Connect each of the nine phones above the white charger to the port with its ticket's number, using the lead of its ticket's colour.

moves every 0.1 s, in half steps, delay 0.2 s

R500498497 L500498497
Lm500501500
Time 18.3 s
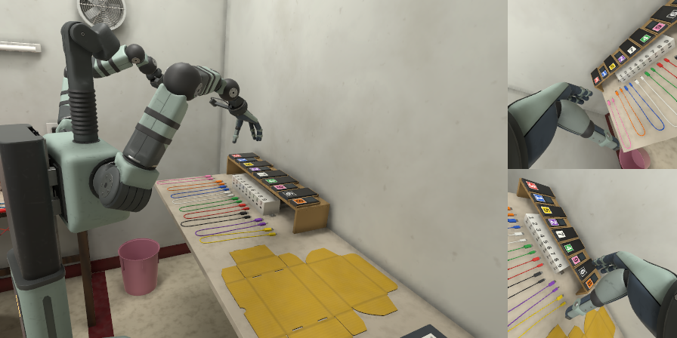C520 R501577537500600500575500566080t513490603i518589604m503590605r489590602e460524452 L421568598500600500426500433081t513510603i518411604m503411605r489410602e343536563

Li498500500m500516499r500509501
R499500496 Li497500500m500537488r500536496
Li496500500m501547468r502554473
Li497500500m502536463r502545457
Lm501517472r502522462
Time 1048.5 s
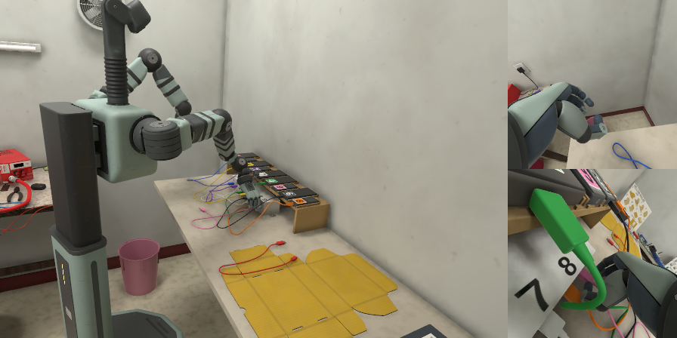C520 R515660561509600500548495413003t514528590i515550593m506538552r492537547e476565545 L429614644533587537574500433011t515477590i515444592m505463562r491466555e402519589

R502498501497500498500
R502498501495500497500
R504498500495500497500
R504498500500500500500
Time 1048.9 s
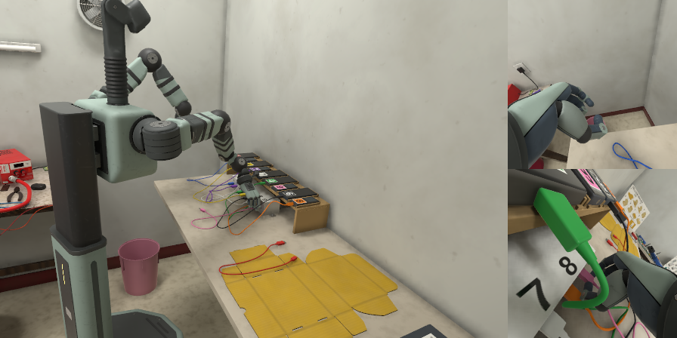C520 R515659561510599498548493413003t514528590i515550593m506538552r492537547e475566546 L429614644533587537574500433011t515477590i515444592m505463562r491466555e402519589

R504498500506502502500
R506498502
R506498502498502499500
R505498503
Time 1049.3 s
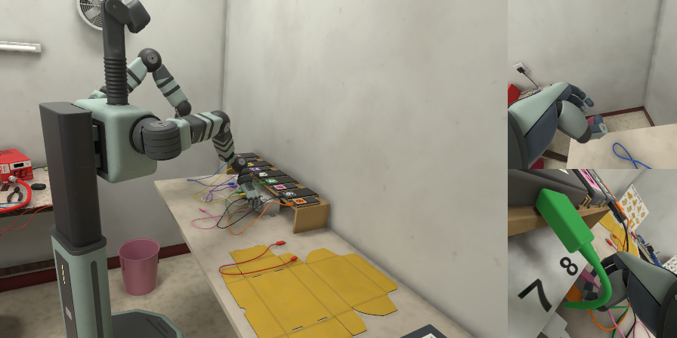C520 R515660561510600498547494412003t513528590i515550593m506538552r492537547e474567546 L429614644533587537574500433011t515477590i515444592m505463562r491466555e402519589

hold
hold
Rt505516492i505482486
hold
R503498502498498499500
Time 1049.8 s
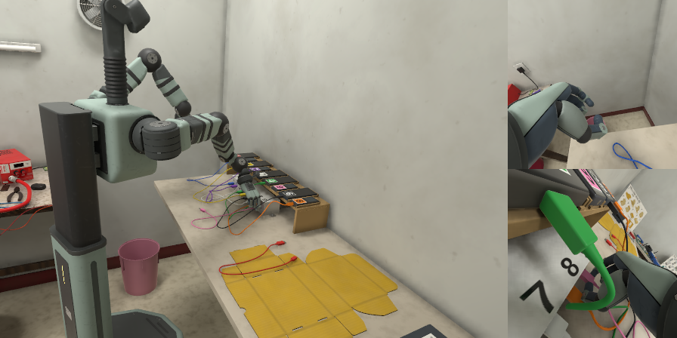C520 R515660561510599497547492412003t513528590i515550593m506538552r492537547e473569547 L429614644533587537574500433011t515477590i515444592m505463562r491466555e402519589

R502498501495498497500
R503498499492498495500
R501500498492498495500
R501500498493498493500
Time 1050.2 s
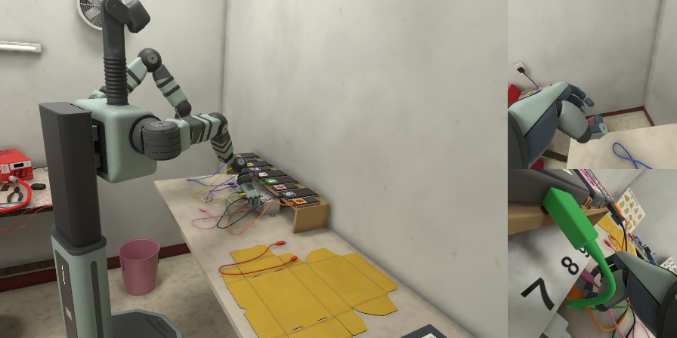C520 R515659561511599495547490412003t513528590i515550593m506538552r492537547e472569547 L429614644533587537574500433011t515477590i515444592m505463562r491466555e402519589

R503502499494500494500
R504502500499500497500
R504502500503502499500
R506502502
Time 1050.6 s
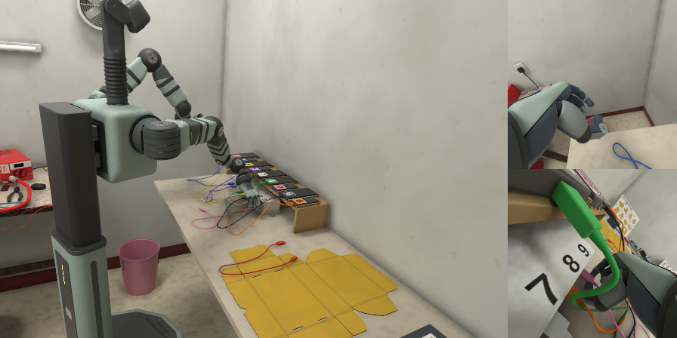C520 R515659561516598490547483414003t514528590i515550593m506538552r492537547e468573549 L429614644533587537574500433011t515477590i515444592m505463562r491466555e402519589

R506502502500502500500
hold
hold
R506502499503500502500
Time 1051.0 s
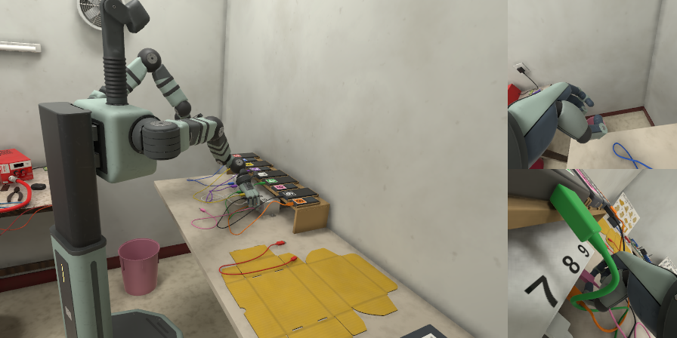C520 R515659561515598491547485413003t513528590i515550593m506538552r492537547e469573549 L429614644533587537574500433011t515477590i515444592m505463562r491466555e402519589

R504502498508496503500
R502502497507494500500
R501502498509494497500
R501502498509496494500
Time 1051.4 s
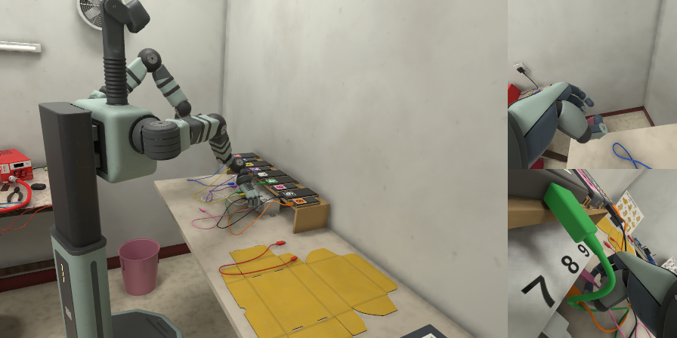C520 R515660561514599495548488413003t514528590i515550592m506538552r492537547e471570548 L429614644533587537574500433011t515477590i515444592m505463562r491466555e402520589

R503500499505498492500
R503500502503500492500
R505500503500502493500
R508502503500502496500
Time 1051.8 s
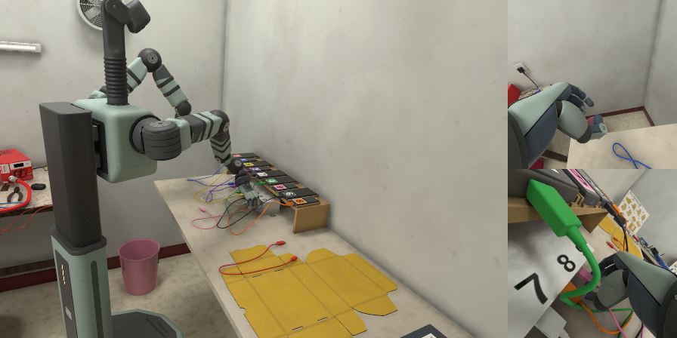C520 R515660561519598500550490414003t514528590i515550592m506538552r492537547e473567546 L429614644533587537574500433011t515477590i515444592m505463562r491466555e402519589

R508502503504502498500
hold
hold
hold
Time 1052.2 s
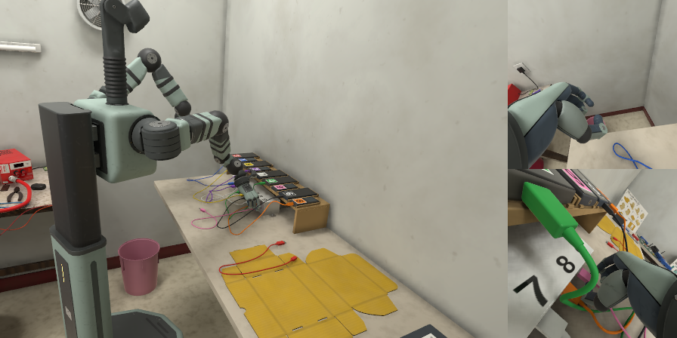C520 R515660561521598501548490413003t513528590i515550592m506538552r492537547e473568547 L429614644533587537574500433011t515477590i515444592m505463562r491466555e402519589

hold
R505500503t506516493
hold
R503500502503500499500
R501498503504500500500
R501498503506502502500
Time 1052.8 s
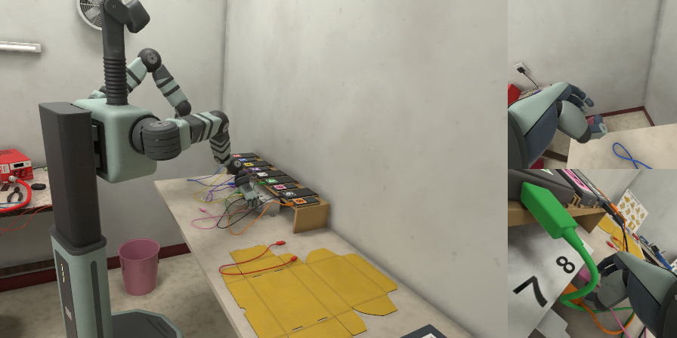C520 R515660561522598501548490413003t513528590i515550592m506538552r492537547e473567547 L429614644533587537574500433011t515477590i515444592m505463562r491466555e402519589

R501498503505504503500
R501498503503506502500
hold
R504498505500506500500
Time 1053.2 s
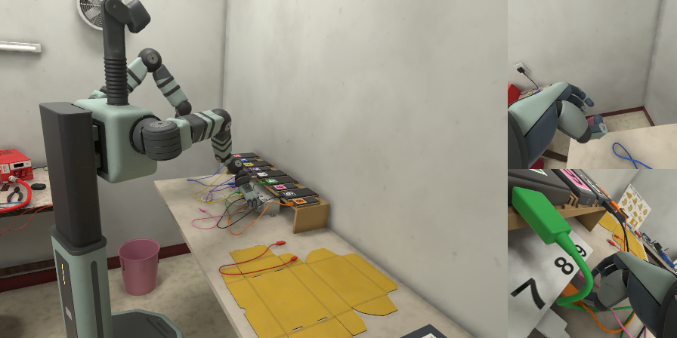C520 R515660561520598504548494412004t514527591i515550592m506538552r492537547e475565546 L430614644533587537574500433011t515477590i515444592m505463562r491466555e402519589

R506498506498506499500
R506498506501504498500
R507500507503504499500
hold
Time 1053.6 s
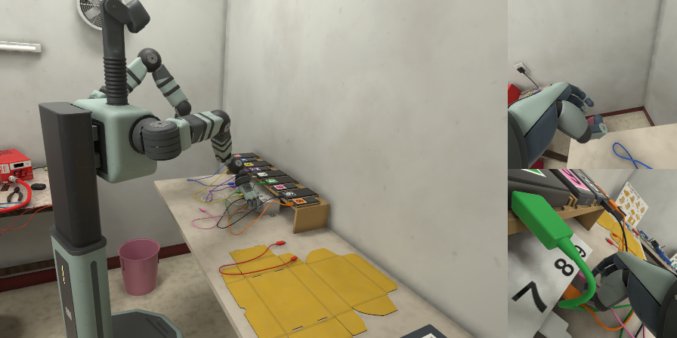C520 R515660561520598503545493411003t513528591i515550592m506538552r492537547e475567546 L429614644533587537574500433011t515477590i515444592m505463562r491466555e402519589

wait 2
R506498506
hold
R506498506502496501500
R507498504502492501500t508516492
R505498503503490499500
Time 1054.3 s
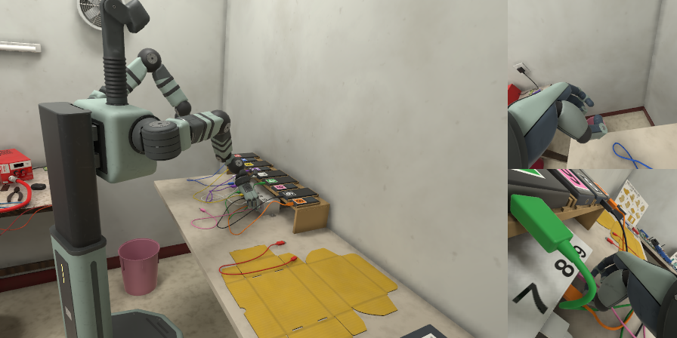C520 R515660561520598504544494410003t512528591i515551592m506538552r492537547e475567546 L429614644533587537574500433011t515477590i515444592m505463562r491466555e402520589

R505498503504490500500
R506498506503492502500
R506496506502494501500
R506496506501496498500
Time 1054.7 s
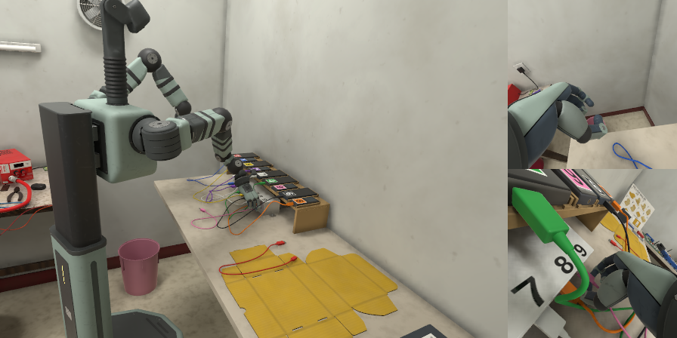C520 R515660561519598506550496414003t514528591i515550592m506538552r492537547e476564545 L429614644533587537574500433011t515477590i515444592m505463562r491466555e402519589

hold
hold
R505496503503498499500
R503496502504496500500
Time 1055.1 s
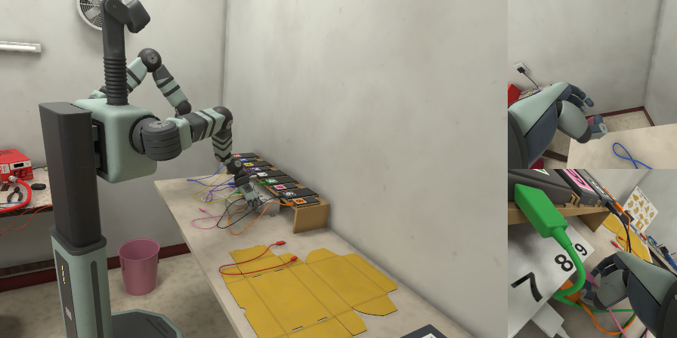C520 R515660561518598507553496415004t515527591i515550592m506538552r492537547e477563545 L429614644533587537574500433011t515477590i515444592m505463562r491466555e402519589

R502496501504494500500
R503496499503494502500t503513494i503486492
Rt500505498i501495498
R502498501t499500500i500501500
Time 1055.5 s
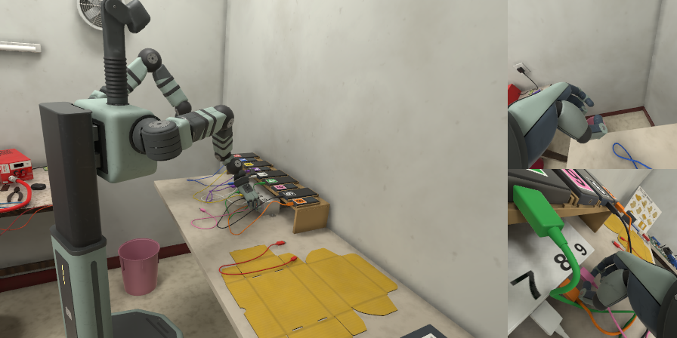C520 R515660561518598509555498416004t516527591i515550592m506538552r492537547e478561544 L429614644533587537574500433011t515477590i515444592m505463562r491466555e402519589

Rt499499500
Rt500499500i500501500
Rt500499500
Rt501497500i500502499
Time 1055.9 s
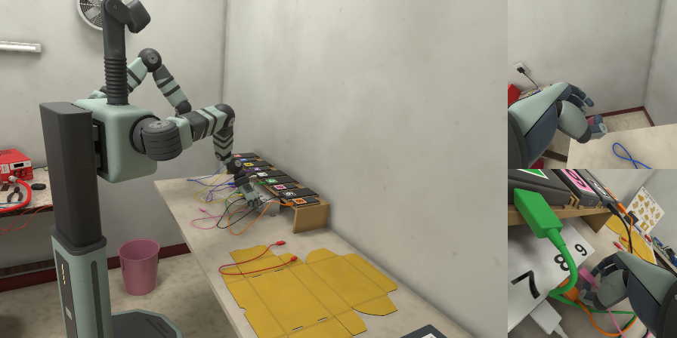C520 R515660561517598510556499417006t516526591i515552592m506538552r492537547e478560543 L429614644533587537574500433011t515477590i515444592m505463562r491466555e402519589

Rt501494501i500504499
Ri499504499
Rt501495500i500502500
Rt501496499
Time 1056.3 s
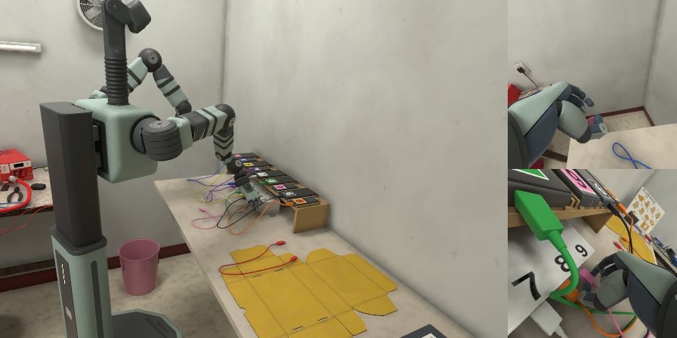C520 R515660561517598510557499418008t515525591i515553592m506538552r492537547e478560543 L430614644533587537574500433011t515477590i515444592m505463562r491466555e402519589

hold
R498500499501500498500
R494500498507504490500t502498501
R491502496511510483500
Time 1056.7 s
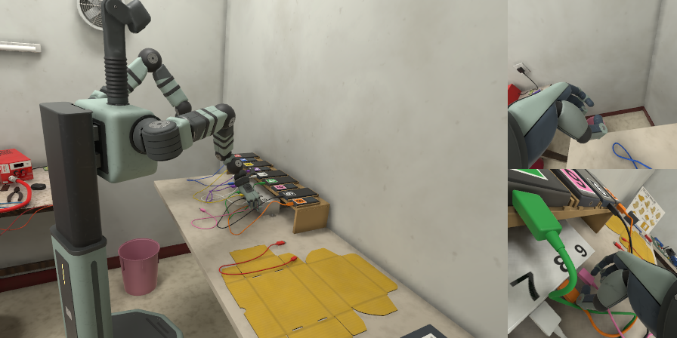C520 R515660561517598510557499418014t515520590i515556592m506538552r492537547e479560543 L430614644533587537574500433011t515477590i515444592m505463562r491466555e402519589

R487502494513512480500t502499501
R490502493514512478500t501500501
R490502493514512478500
R490502493511510479500
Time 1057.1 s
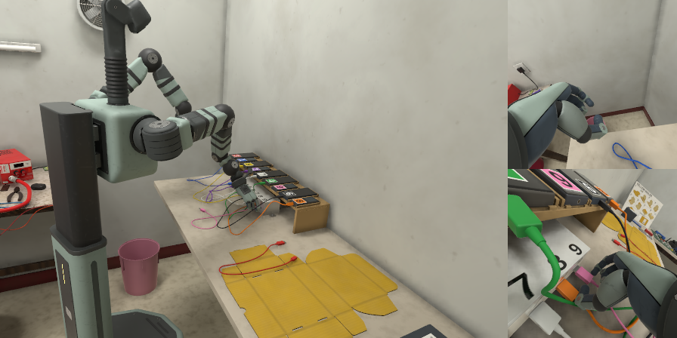C520 R514660561528595516552499414015t517519591i515556592m506538552r492537547e478561544 L430614644533587537574500433011t515477590i515444592m505463562r491466555e402519589

R492502495506506487500t499501500
Rt498502500i499501500m500500502r500499501
Rt498503499m500499505r500499504
Rt497503499m500498506r500499504
